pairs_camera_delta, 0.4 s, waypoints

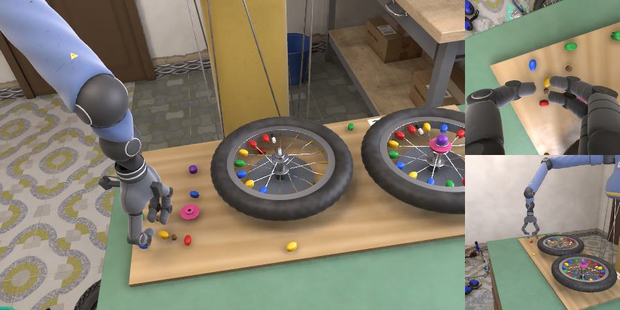R -178 166 937, 11 73 67, 26 -67 69, 21, tips 0 -23 158, 15 21 160, -15 21 160. Camera 789, -11 -73 -67

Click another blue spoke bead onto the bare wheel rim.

position x=-41 y=+27 z=+5 rotation rx=-2.1 ry=-11.2 rz=-10.5 grip=-1 thumb thumb_x=+0 thumb_y=+0 thumb_z=+0 index index_x=+0 index_y=+0 index_z=+0 middle middle_x=+0 middle_y=+0 middle_z=+0
